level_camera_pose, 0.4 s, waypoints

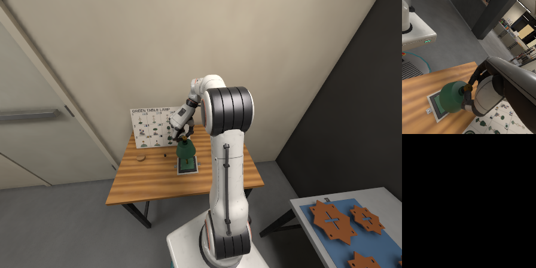R -97 540 540, -2 100 0, -76 -1 -65, 9, tips 25 45 154, 25 87 156, 9 64 89, -14 60 80, -31 59 72. Camera 797, 0 68 73, 100 0 0
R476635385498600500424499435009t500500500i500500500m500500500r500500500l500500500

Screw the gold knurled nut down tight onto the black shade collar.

R476637385498600500424499435000t500505498i501494497l501500501
